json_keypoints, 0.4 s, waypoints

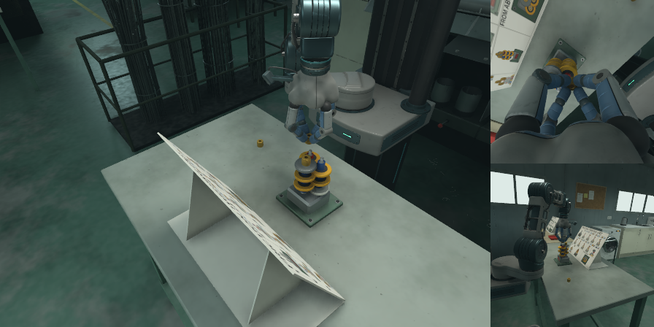R 426 167 1049, 0 -1 -100, -99 15 0, 14, tips 0 -16 156, 16 0 156, 0 16 156, -17 0 156. Base. Camera 894 598 1503, -41 -64 -65, -80 59 -6
{"arm": {"points": [426.7, 167.4, 1168.5, 443.1, 164.3, 1048.5, 409.8, 169.2, 1048.5], "thumb": [0.0, -16.2, 155.8], "index": [15.9, 0.0, 156.1], "middle": [0.0, 16.4, 155.6], "ring": [-16.6, 0.0, 155.9]}, "base": [0.0, 0.0, 0.000]}

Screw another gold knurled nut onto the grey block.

{"arm": {"points": [431.7, 177.5, 1160.8, 441.6, 176.1, 1040.8, 421.8, 179.1, 1040.8], "thumb": [0.0, -0.3, 146.9], "index": [-10.0, 0.0, 139.2], "middle": [0.0, -7.6, 140.6], "ring": [8.4, 0.0, 139.9]}}
